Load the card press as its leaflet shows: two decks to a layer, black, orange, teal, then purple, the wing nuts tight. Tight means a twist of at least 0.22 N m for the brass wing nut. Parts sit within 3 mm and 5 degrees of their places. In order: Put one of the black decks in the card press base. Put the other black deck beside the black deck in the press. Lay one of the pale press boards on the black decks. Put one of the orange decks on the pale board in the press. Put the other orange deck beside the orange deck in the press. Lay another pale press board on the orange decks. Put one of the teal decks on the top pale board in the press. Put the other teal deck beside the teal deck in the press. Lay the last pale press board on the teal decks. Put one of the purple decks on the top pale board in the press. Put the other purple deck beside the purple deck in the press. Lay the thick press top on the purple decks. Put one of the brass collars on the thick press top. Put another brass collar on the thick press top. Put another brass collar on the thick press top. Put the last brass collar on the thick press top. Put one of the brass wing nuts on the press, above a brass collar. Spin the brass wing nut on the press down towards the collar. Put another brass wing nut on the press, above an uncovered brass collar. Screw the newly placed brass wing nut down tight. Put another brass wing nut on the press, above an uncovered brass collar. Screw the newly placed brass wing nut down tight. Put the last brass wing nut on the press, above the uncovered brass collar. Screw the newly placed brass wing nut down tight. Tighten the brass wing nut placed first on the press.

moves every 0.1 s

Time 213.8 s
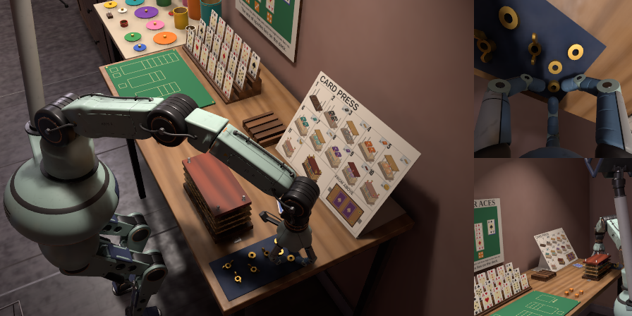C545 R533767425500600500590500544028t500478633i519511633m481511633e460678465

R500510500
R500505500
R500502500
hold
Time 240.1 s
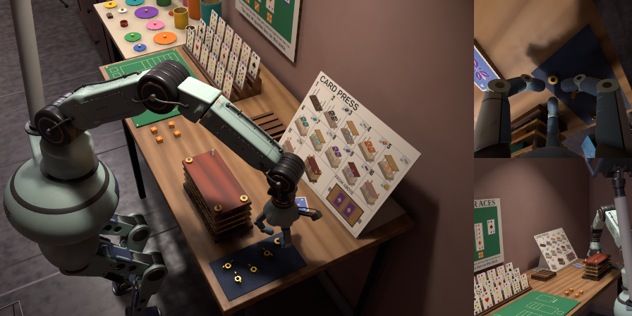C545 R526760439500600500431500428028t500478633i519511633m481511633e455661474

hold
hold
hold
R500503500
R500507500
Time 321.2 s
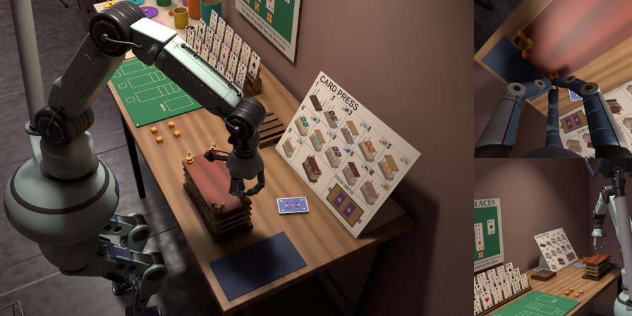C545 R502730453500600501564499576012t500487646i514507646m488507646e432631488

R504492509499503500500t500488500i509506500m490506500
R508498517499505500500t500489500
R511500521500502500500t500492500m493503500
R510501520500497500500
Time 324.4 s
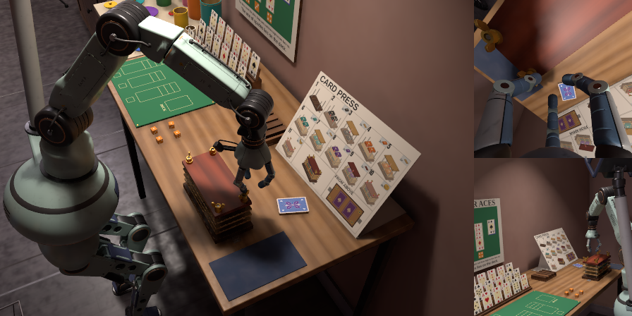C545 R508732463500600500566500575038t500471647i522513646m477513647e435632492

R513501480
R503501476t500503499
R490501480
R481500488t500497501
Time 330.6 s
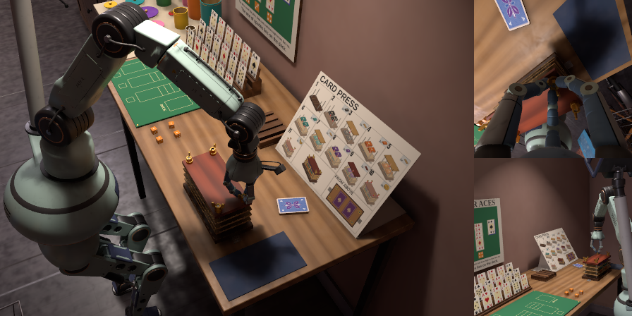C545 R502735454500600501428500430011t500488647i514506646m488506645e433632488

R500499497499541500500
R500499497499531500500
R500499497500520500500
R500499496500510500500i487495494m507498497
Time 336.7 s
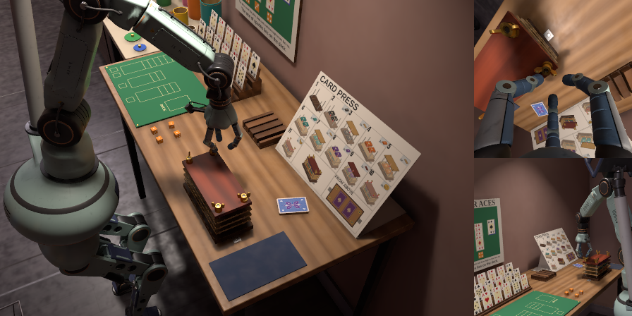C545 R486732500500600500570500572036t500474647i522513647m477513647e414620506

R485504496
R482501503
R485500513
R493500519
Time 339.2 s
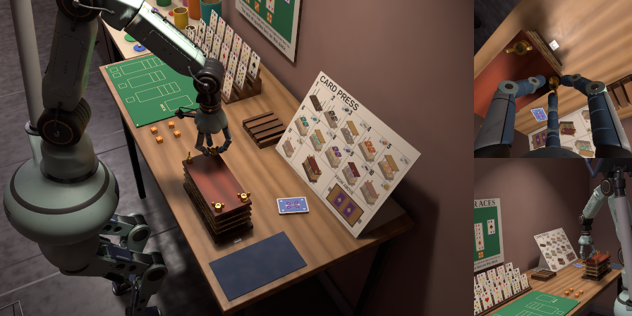C545 R479734498500600500564500577028t500478647i519511647m480511647e410619506

R500502500500491500500t500505500i496497500m505497500
R500501500500495500500t500505500i496497500m501500499
Rt500505500i495497500m500501499
Rt500505500i495498500
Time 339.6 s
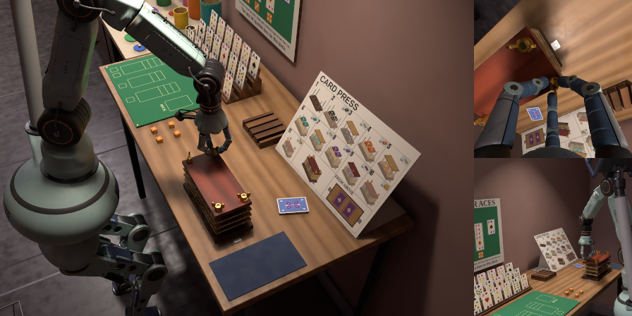C545 R479734498500600500559500581020t500484647i514508647m480510647e411619506

R500500501500501500500t500505500i495498500
R500500501500506500500t500505500i495497500
R500500500500514500500t500501500i498499499m502500500
R500500500500528500500t500503498i494497497m507498498
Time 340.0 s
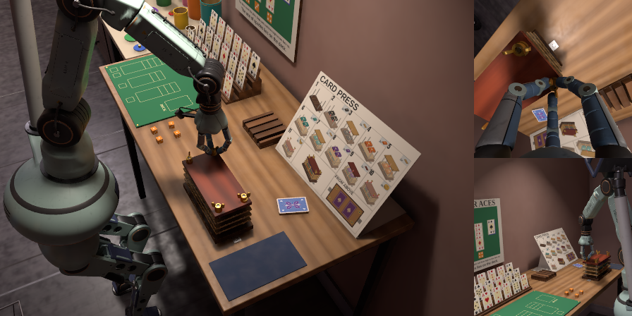C545 R479734499500600500570500571017t500487647i513507648m481510647e411619506

R501500500500540500500t500504497i493497495m507497497
R501500500500547500500t500504498i494498497m504498498
R500500500500549500500i493499497
R500500500500548500500i492498497m501499500
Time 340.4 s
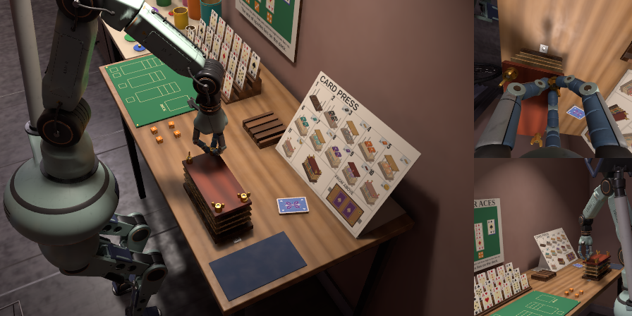C545 R479735498500600500600500509013t500487647i514506647m486508644e411619506

R501500500500545500500t500505497i490497495m502499499
R501500500500534500500t500506497i489496495m503498499
R501500500500522500500t500507496i488496494m504498498
R501499500500511500500t500508496i486496493m504498498
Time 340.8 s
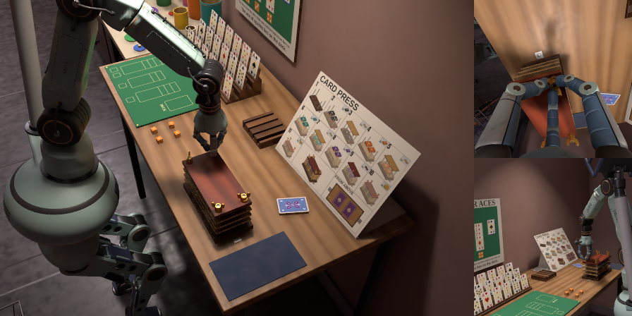C545 R479735498500600500594500466012t500487646i515504647m488507644e410619506

Rm504498498
hold
hold
hold
R502500500500506500500
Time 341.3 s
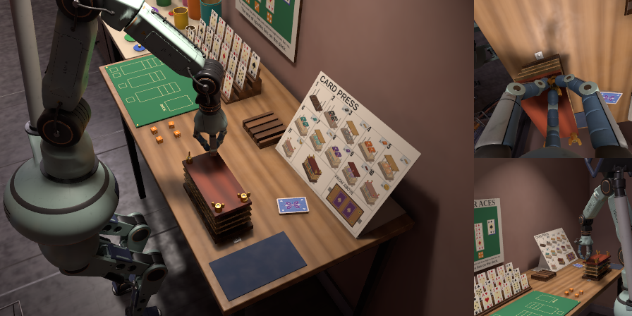C545 R479735499500600500593500463011t500487646i515504647m489506643e410619506

R502500500500514500500
R501499500499525500500
R501499500499532500500
R502500500500528500500
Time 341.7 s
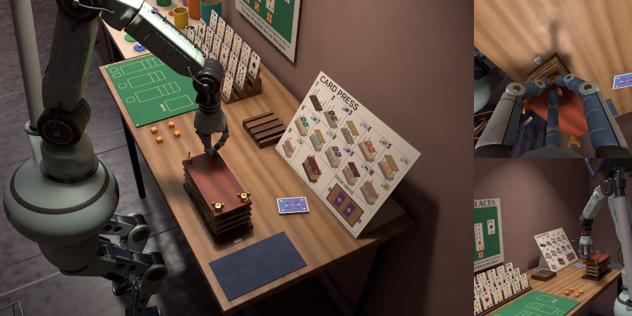C545 R479735499500600500573500432011t500487646i515504647m489506643e410619506

R502500500500520499500
R502499499500511499500
hold
hold
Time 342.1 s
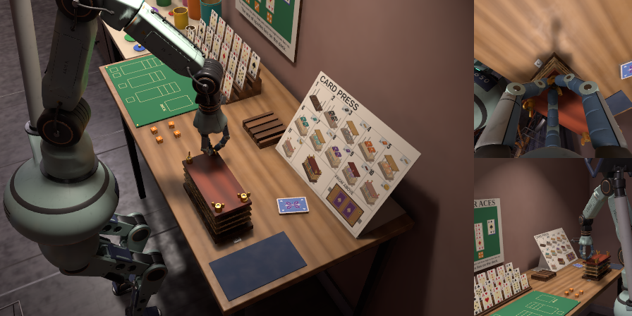C545 R479735499500600500563500422011t500487646i515503647m489506643e410619506

hold
hold
R502499499500506500500
R502499499500513500500
R502500499500523500500
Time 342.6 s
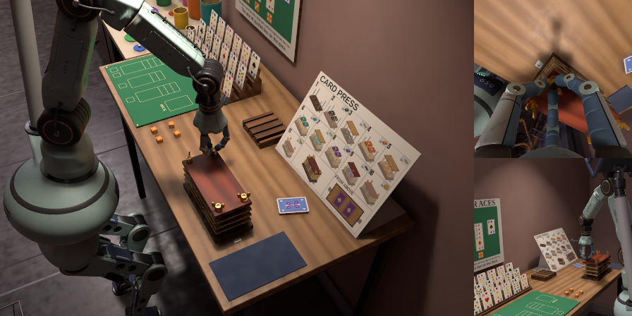C545 R479735499500600500552500415011t500487646i515503647m490506643e410619506

R502500499500530500500
R502499499500526500500
R502499499500518500500
R502499499499509500500
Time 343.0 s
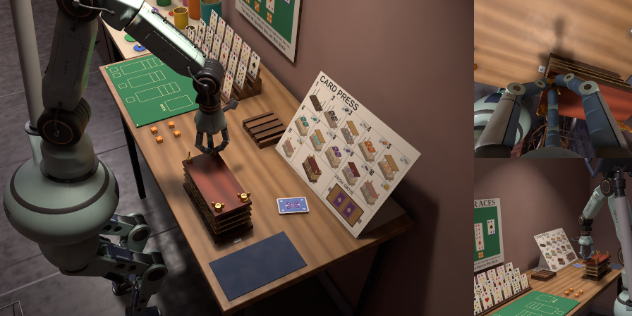C545 R479735499500600500521500402011t500487646i516503647m490506643e411619506

hold
R502500498500501499500
hold
hold
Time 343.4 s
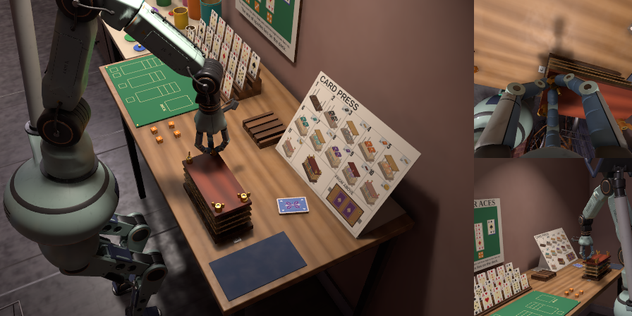C545 R479735499500600500520500402011t500487646i515503647m490506643e410619506

R502499498500506500500
R502499498500513500500
R502500498500522500500
R502499498500528500500
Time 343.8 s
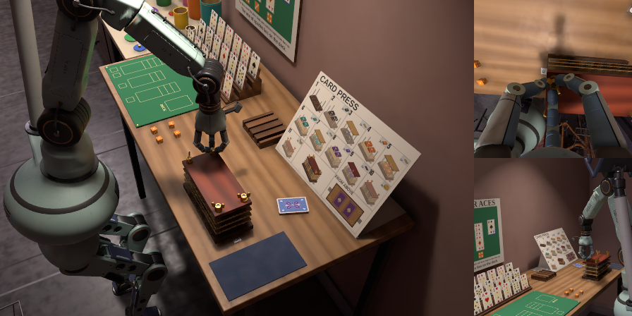C545 R479735499500600500496500400011t500487646i516503647m490506643e410619506

R502499498499525500500
R502500498499517500500
R501500498500509500500
R501499497
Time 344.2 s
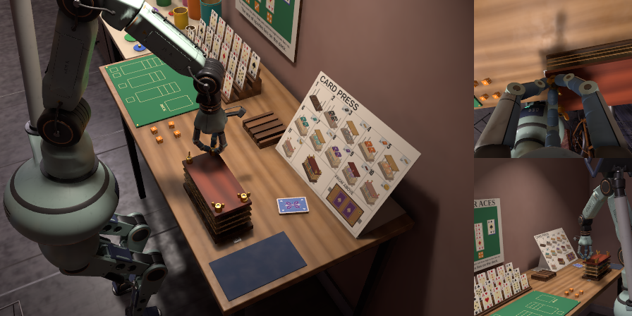C545 R479735499499600500475500403011t500487646i516503647m490505643e411619506

hold
hold
hold
R501500497500506499500
R501500498500513499500
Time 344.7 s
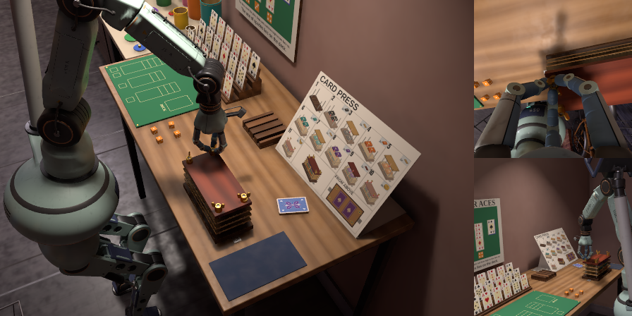C545 R479735499500600500471500404011t500486646i515503647m490505643e410619506

R501499498499522500500
R501499497499528500500
R501500497500524500500
R501499497500517500500
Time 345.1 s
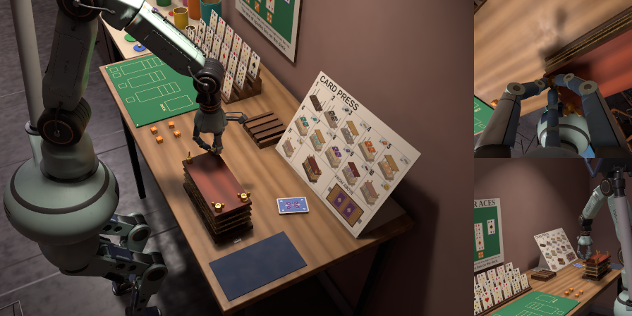C545 R479735499500600500441500419011t500486646i516503647m490505643e411619506

R500499497500509500500
hold
hold
hold
hold
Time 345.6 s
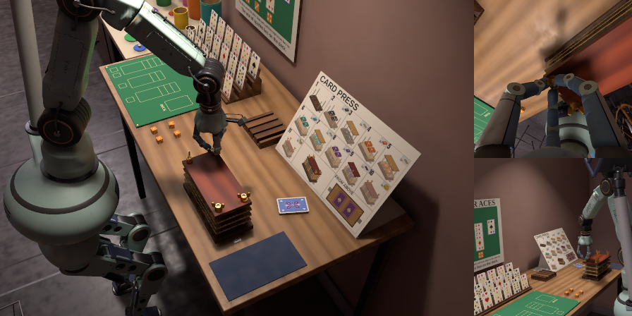C545 R479735499500600500435500424011t500486646i516503647m490505643e410619506

R500500497500506500500
R500500497499513500500
R500499497499522500500
R500499497500528500500
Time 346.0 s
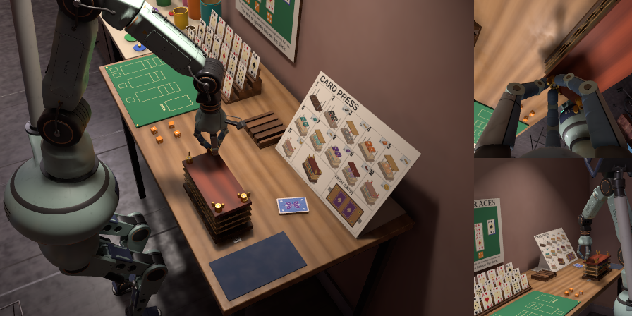C545 R479735500500600500419500442011t500486646i516502647m490505643e411619506

R500500496500524500500
R500500495500517500500
R500499495500510500500
hold
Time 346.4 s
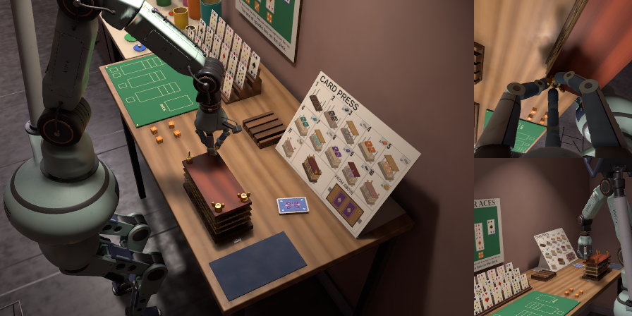C545 R479735500500600500409500459012t500487646i519501647m492505642e410619506

hold
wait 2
R500500493499506500500
R500500493499510500500
R500499493500511500500
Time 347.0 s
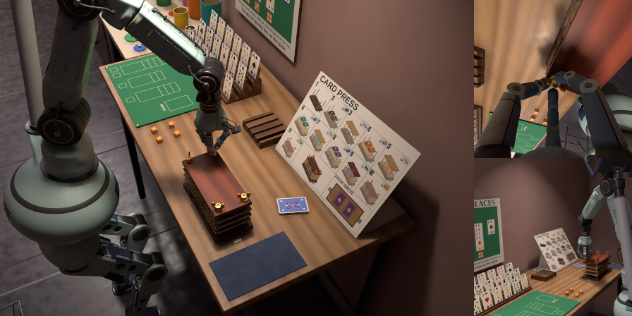C545 R479735500500600500406500465012t500487646i520501647m492505642e410619506

R500499493500511500500
R501500492500508500500
hold
hold
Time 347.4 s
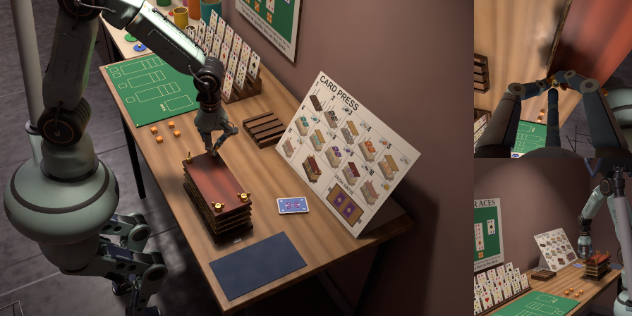C545 R479735501500600500404500474012t500489645i521501647m492505642e411619506

R500499491
hold
hold
R500499491500495500500t500504497i483496493m499501500
R500499491500488500500t500496499i492501496m493504502
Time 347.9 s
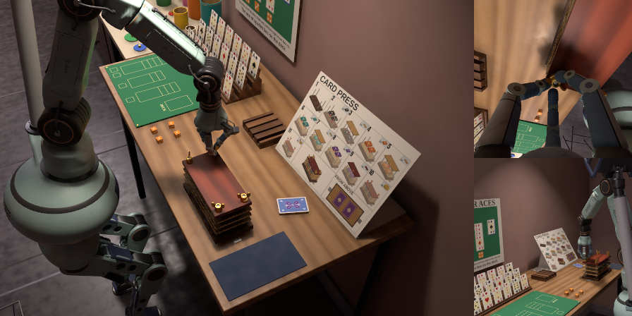C545 R479735501500600499406500467013t500488645i521500647m491505642e410619506

R501499492501486500500t500487501i502507499m487508504
R501499493501487500500t500485501i506510500m486508504
R503495494500491499500t500485502i507510501
R504490495t500486502i503509500
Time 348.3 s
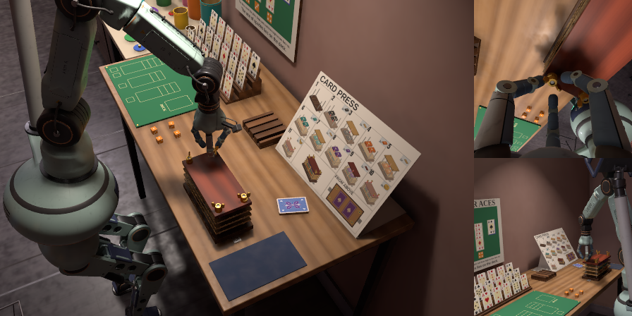C545 R478734499500600500412500452037t500474646i526510647m477513646e410619506

R502482495t500489502
R494477495t500497500i499503500
R484474493t500503500
R477473489
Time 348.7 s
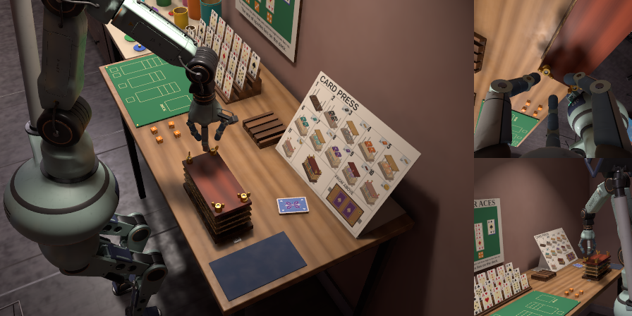C545 R475723496501600500412501453042t500470647i525514647m476514646e402616506

R473476487t500503500
R473479487t500502500
R479484491
R486490494
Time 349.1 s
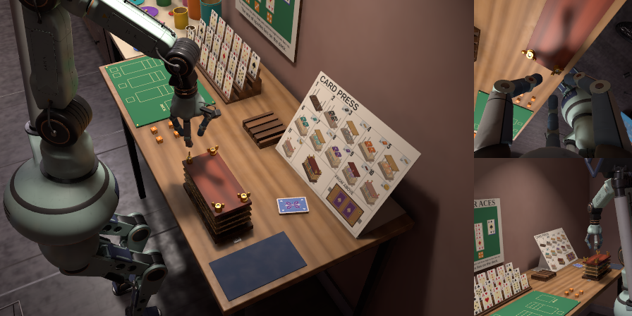C545 R465715491501600500412501453040t500472647i525514647m476514646e389614508

R493496497
hold
hold
hold
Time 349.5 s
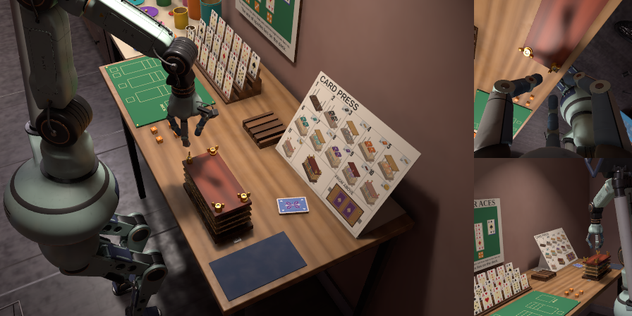C545 R463715491500600500412500453040t500472647i525514647m476514646e387614508

hold
hold
hold
hold
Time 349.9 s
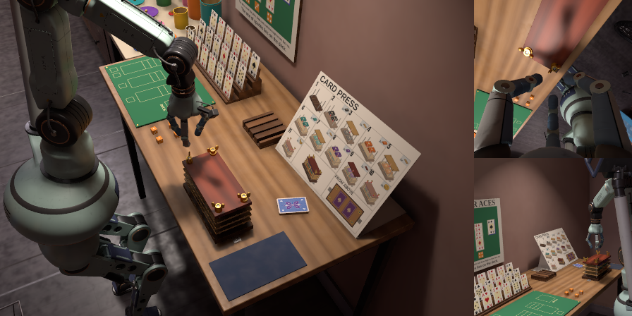C545 R463715491500600500412500453040t500472647i525514647m476514646e387614508

hold
hold
hold
hold
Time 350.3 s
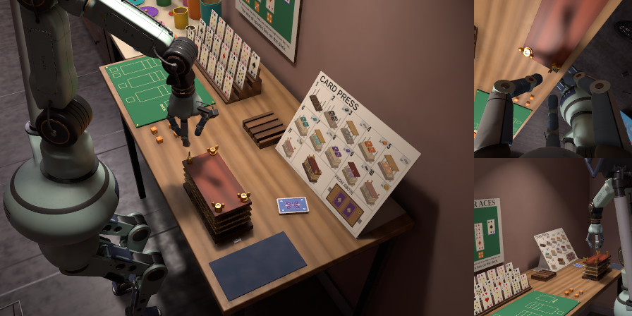C545 R463715491500600500412500453040t500472647i525514647m476514646e387614508

done
